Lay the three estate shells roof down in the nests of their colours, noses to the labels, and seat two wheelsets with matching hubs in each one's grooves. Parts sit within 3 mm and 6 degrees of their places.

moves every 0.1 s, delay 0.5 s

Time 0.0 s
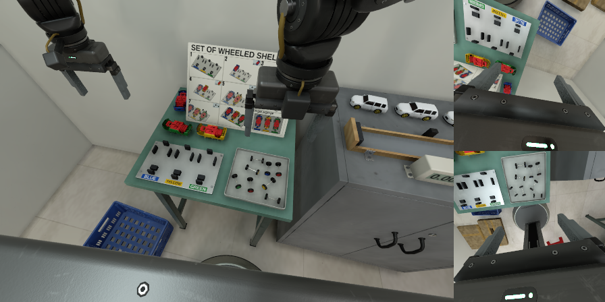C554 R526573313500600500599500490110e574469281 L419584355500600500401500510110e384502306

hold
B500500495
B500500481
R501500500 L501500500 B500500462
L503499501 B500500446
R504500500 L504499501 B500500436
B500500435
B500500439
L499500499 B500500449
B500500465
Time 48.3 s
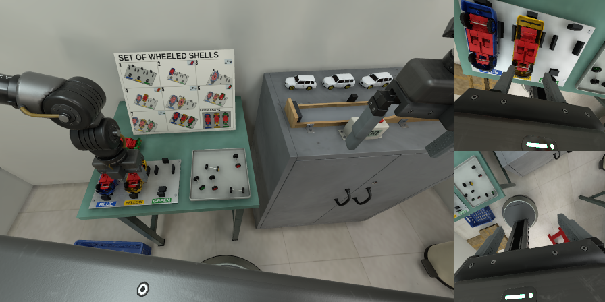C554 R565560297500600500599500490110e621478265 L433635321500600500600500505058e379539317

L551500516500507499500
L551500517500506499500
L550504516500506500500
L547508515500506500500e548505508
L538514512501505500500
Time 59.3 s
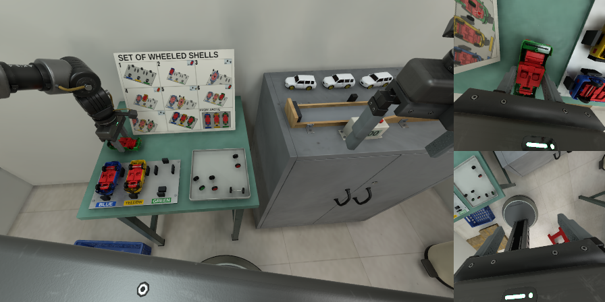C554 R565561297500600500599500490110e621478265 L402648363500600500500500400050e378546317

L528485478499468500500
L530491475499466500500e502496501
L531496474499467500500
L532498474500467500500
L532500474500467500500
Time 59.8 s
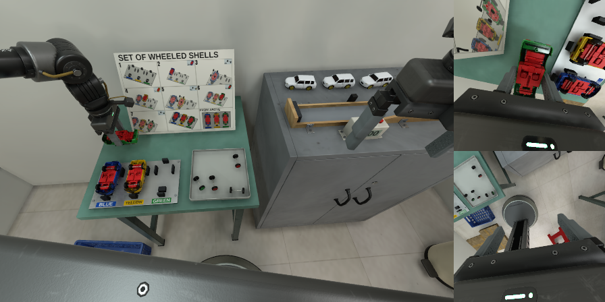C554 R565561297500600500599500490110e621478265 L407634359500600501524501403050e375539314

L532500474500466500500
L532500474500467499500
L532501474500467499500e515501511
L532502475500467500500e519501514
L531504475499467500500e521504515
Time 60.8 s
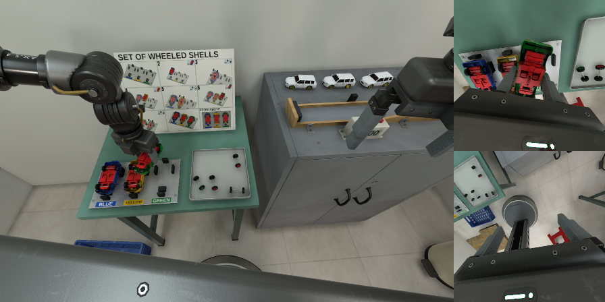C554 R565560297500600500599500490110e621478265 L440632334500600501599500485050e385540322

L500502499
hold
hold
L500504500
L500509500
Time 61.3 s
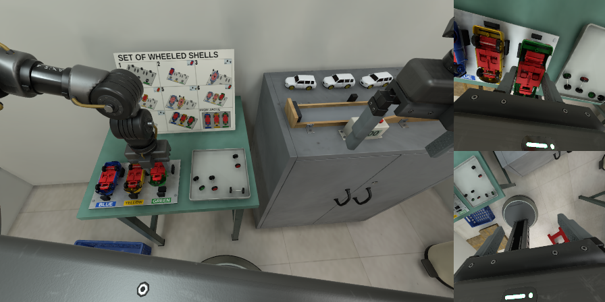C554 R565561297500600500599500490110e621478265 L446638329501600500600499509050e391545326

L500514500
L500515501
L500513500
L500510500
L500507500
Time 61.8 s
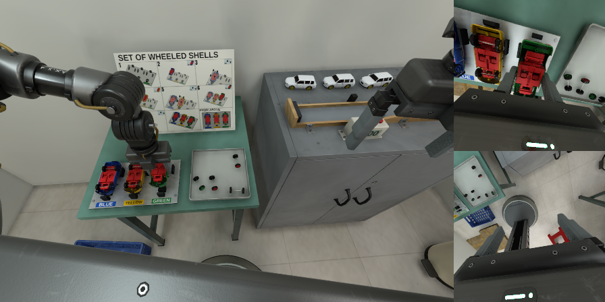C554 R565561297500600500599500490110e621478265 L446640329500600500600500509050e391546326

L500504500
hold
hold
L500500500500500500510
L500500500500500500508
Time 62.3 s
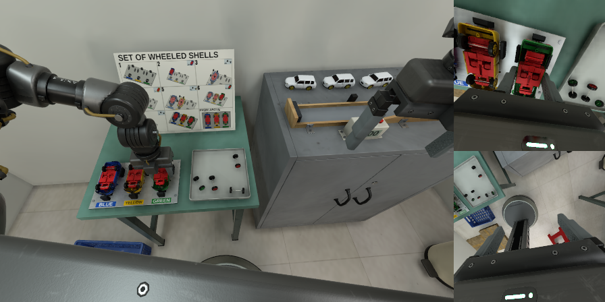C554 R565561297500600500599500490110e621478265 L446646329500600500600500510050e392551326

hold
hold
hold
hold
L500494500
L501486500
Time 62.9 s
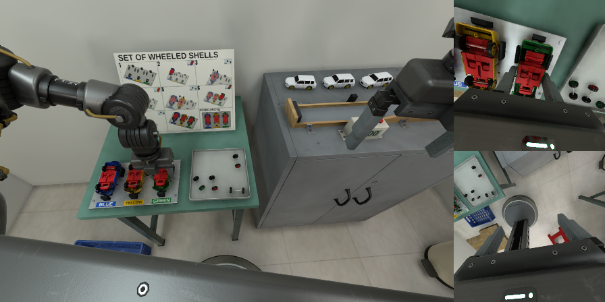C554 R565561297500600500599500490110e621478265 L446647329500600500600500510058e392551326

L505477499
L512474497500501500500
L527478495500502500500e528475512
L542485492500503500500e547476518
L551492491500503501500e556484521
L554496490500503500500e559495517
L554499490499503500500e559499513
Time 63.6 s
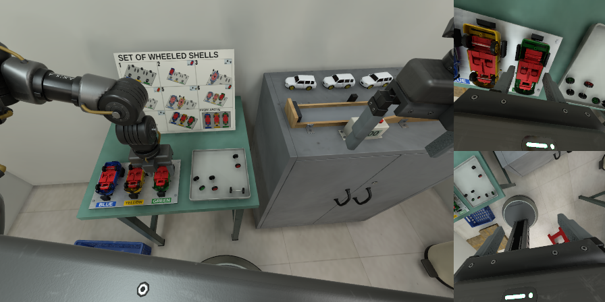C554 R565561297500600500599500490110e621478265 L448640329500600501600500509058e393546327

L553501489499504500500
L553499490500504500500
L554500490500503500500
L553504490500503500500
L551508490500503499500
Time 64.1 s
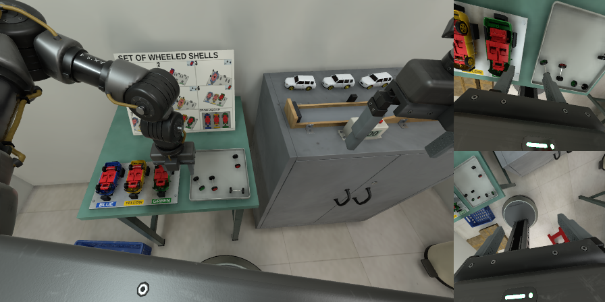C554 R565561297500600500599500490110e620479265 L470635325500600501600500504058e420539336

L541513492500503499500
L530517495e532511495
L516517497e518512497
L507513499e509509498
L501508500e502508499
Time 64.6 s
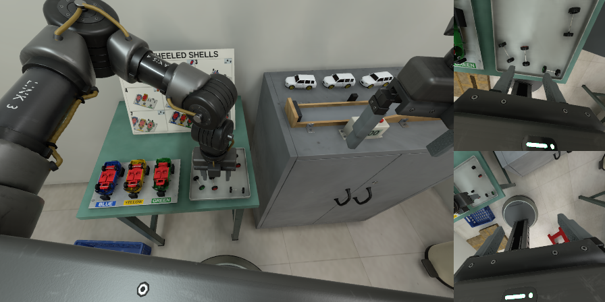C554 R565560297500600500599500490110e620478265 L501636320500600500600500498058e449541338

L500502500500501500500
hold
hold
L500504500
L500508500
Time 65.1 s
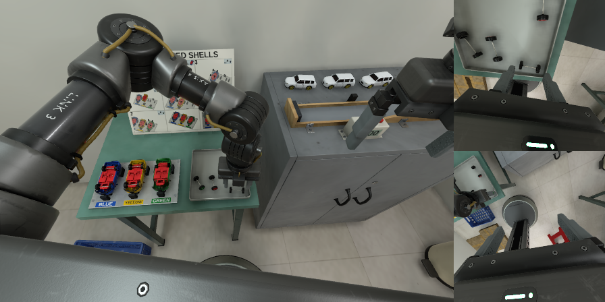C554 R565560297500600500599500490110e620478265 L510642318500600500600500496058e458547336

L499512500
L499512500501499499500
L500509500
L500505500500500500500
hold
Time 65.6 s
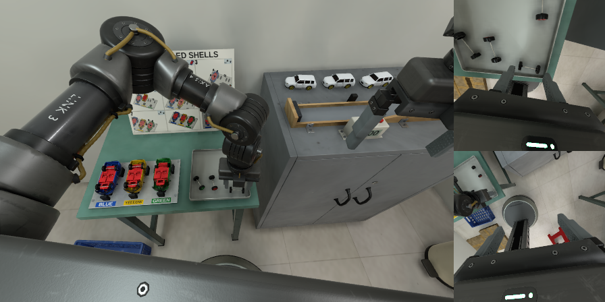C554 R565560297500600500599500490110e620478265 L510644318500600500600500495058e459548337

L500501499
hold
L500500500500500500487
hold
hold
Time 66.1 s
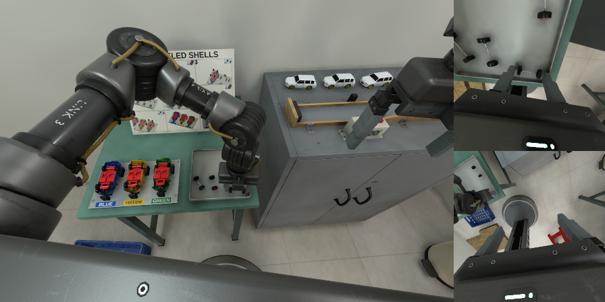C554 R565560297500600500599500490110e621478265 L509648319500600500600500496058e459551336

hold
hold
hold
L500494500
L499486500
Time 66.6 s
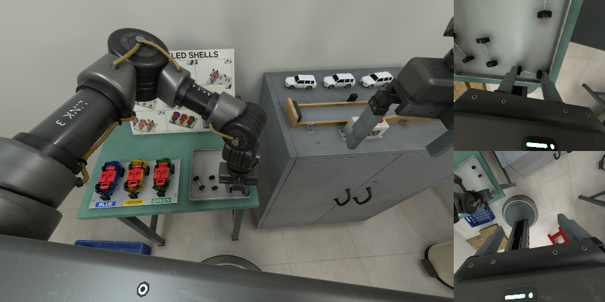C554 R565560297500600500599500490110e620478265 L509648318500600500600500496048e459551336

L496476500500499500500
L490469500
L478472501500498500500
L465478502500498500500
L455487502500497500500e457486504
L449493503500497500500e450490503
L447497503499497500500e447495500
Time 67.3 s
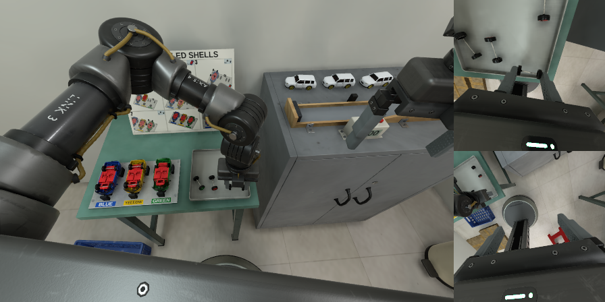C554 R565560297500600500599500490110e620478265 L508640318500600500600500497048e456545337

L447500502499497501500e447497498
L446500503500496501500
L448500503500497500500
L447501503500497500500
L449502503500497500500
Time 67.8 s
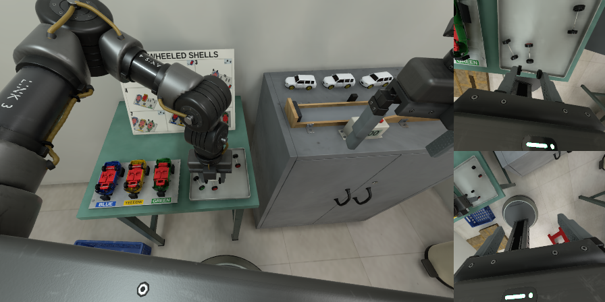C554 R565560297500600500599500490110e621478265 L485633319501600500600499501048e433539338

L456504502500497501500
L466506501
L478508501500499501500
L488507501
L495505500
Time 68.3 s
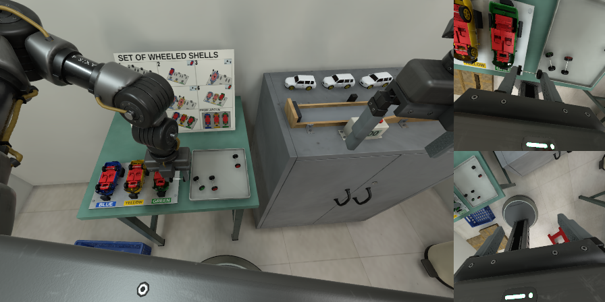C554 R565561297500600500599500490110e621478265 L458634320501600500600499507048e404539332

L499502500
hold
hold
L500504500e501500501
L500509500499500499500
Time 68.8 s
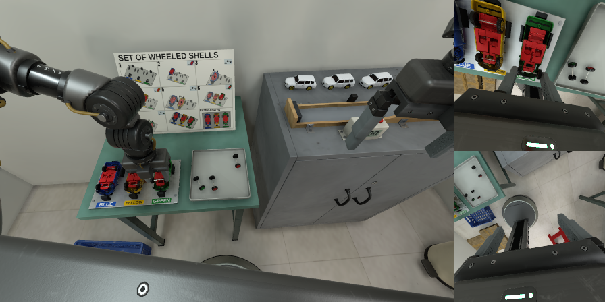C554 R565561297500600500599500490110e621478265 L447637321500600500600500509048e393542327

L501511499
L500510500
L500507500
L500504500
hold
hold
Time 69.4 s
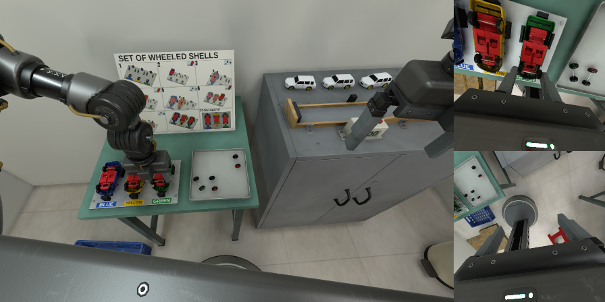C554 R565561297500600500599500490110e621479266 L447640321500600499600500509048e393545327

L500500500500500500510
hold
hold
hold
hold
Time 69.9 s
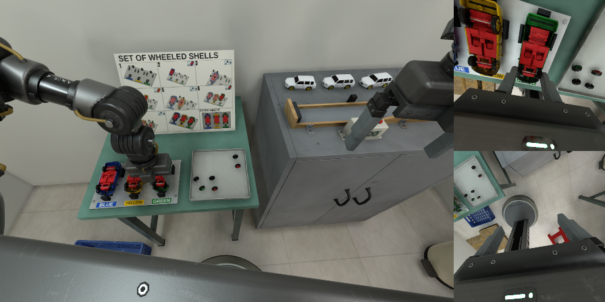C554 R565561297500600500599500490110e621479266 L447643321501600499600500509048e393547327

hold
L500494500
L501487500500502500500
L508483501500508500500
L516484501500516500500
L526488503500524500500
L533493504500530500500
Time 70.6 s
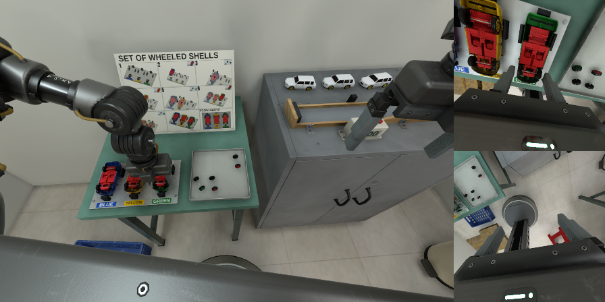C554 R565561297500600500599500490110e621479265 L447643321500600499600500509058e393546327

L537498504500533500500e542495514
L538500504500534500500
L536504504501533500500
L534508504501532500500
L527514502500529500500
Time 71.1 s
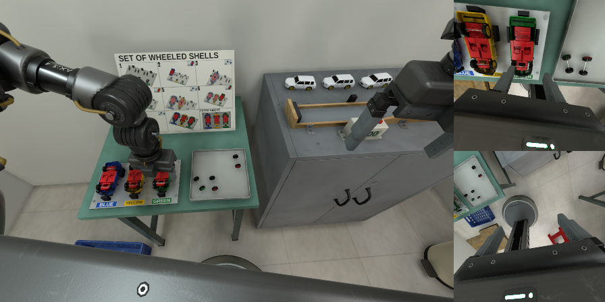C554 R565561297500600500599500490110e621479266 L455635322500600499599500483058e403541331

L519517502500524499500
L510516501500516499500
L503512500500509500500
L501506500
hold
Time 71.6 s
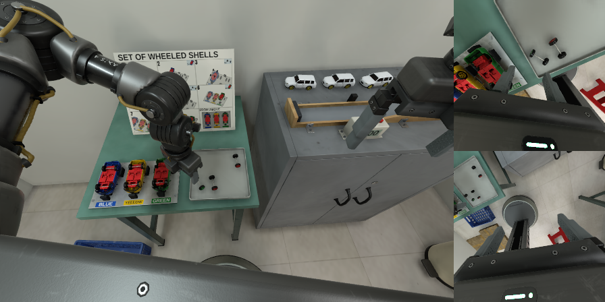C554 R565560297500600500599500490110e620478265 L473637324499600500572500431058e422542337

hold
L500500500
L499501500
L500504500
L500508500
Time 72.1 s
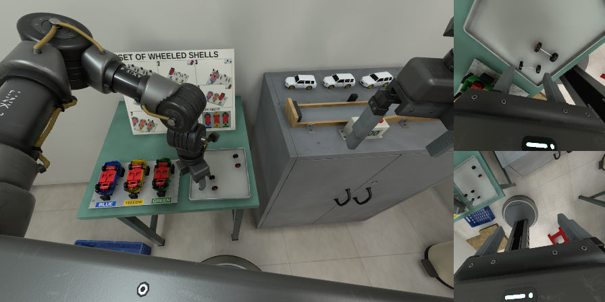C554 R565560297500600500599500490110e621478265 L477643324500600500556500417058e425546338

L501511500501500499500
L500512500
L500509499
L499506499
L500503500
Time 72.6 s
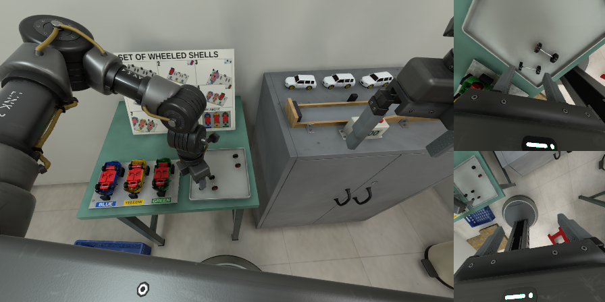C554 R565560297500600500599500490110e621478265 L477644325500600500556500417058e425548338

L500501500
hold
L500500500500500500487
hold
hold
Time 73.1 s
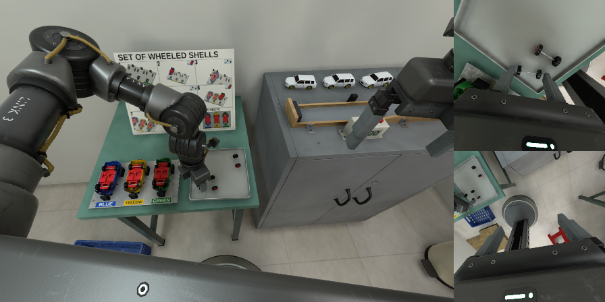C554 R565560297500600500599500490110e621478265 L477649324501600501556500417058e425551338

hold
hold
hold
L500492500e501491501
L499484500500498500500e498484500
L497475501500492500500e495478499
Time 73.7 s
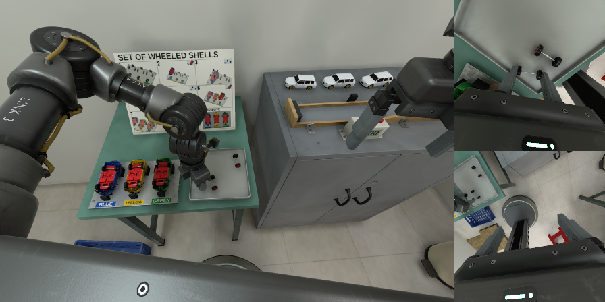C554 R565560297500600500599500490110e621478265 L477649324501600501556500417048e425551338

L492471503499485500500
L483473508500477500500
L473479512500471500500
L465487514500468500500
L461493517499466500500
L460498517499466500500
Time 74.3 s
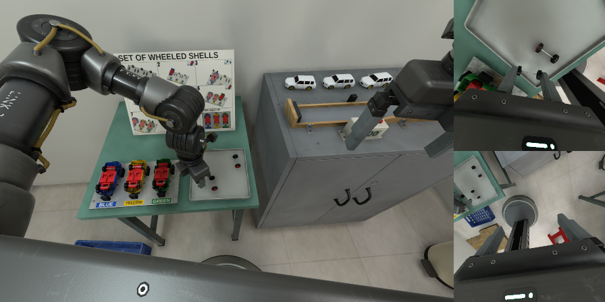C554 R565561297500600500599500490110e620478265 L476640325501600500565500424048e423544337

L461501517500466501500e463499486
L466504515500470501500e469501487
L472506512500475500500e477503489
L481508508500484500500e486506493
L489508505500492501500
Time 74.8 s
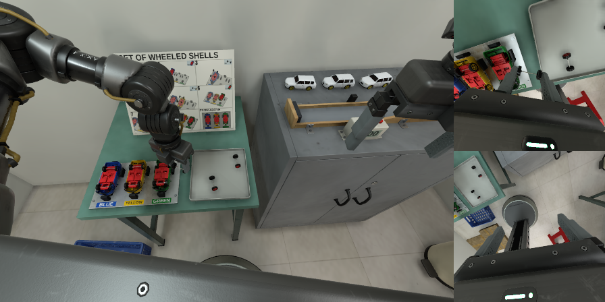C554 R565561297500600500599500490110e621478265 L459634332501600500596499471048e403540331

L495506502
hold
hold
hold
L500505500
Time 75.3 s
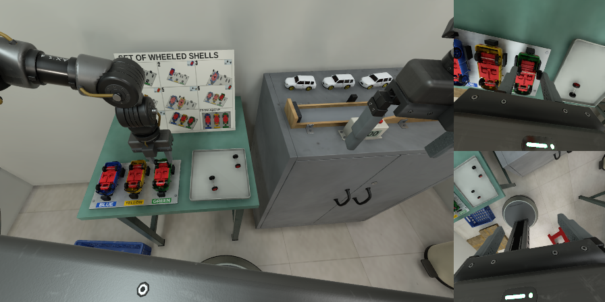C554 R565561297500600500599500490110e621478265 L446637337500600500600500509048e393541327

L500509500501501499500
L500511500
L500510500
L501507500
L501504500
